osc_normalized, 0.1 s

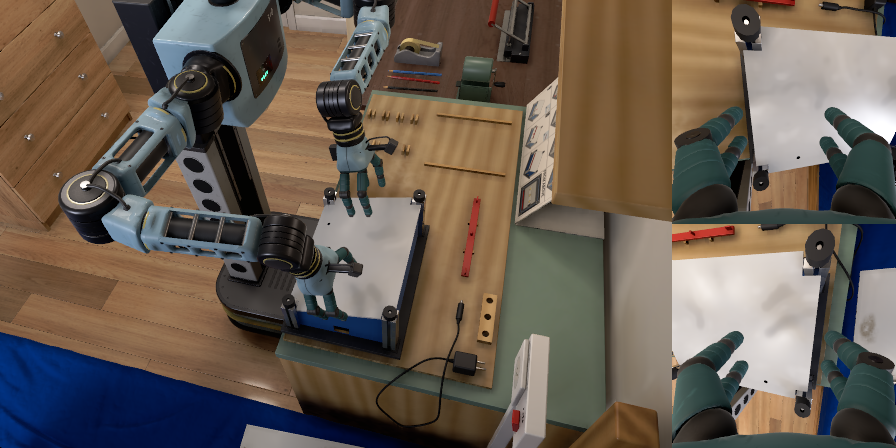R 388 -446 959, 24 25 -94, 6 -97 -24, 84, tips 19 -50 131, 19 50 131, -19 51 131, -19 -50 131. L 388 -220 962, 25 -22 -94, -5 -98 21, 85, tips 19 50 131, 19 -51 131, -19 -51 131, -19 50 131. Base. Camera 587 -896 1793, -23 56 -79, 96 27 -9

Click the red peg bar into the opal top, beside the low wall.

[0.000, 0.005, 0.000, 0.000, 0.000, 0.000, -0.52, 0.000, 0.000, 0.000, 0.000, 0.000, 0.000, 0.000, 0.000, 0.000, 0.000, 0.000, 0.000, 0.000, 0.000, 0.000, 0.000, 0.000, 0.000, -0.54, 0.000, 0.000, 0.000, 0.000, 0.000, 0.000, 0.000, 0.000, 0.000, 0.000, 0.000, 0.000, 0.000, 0.000, 0.000]
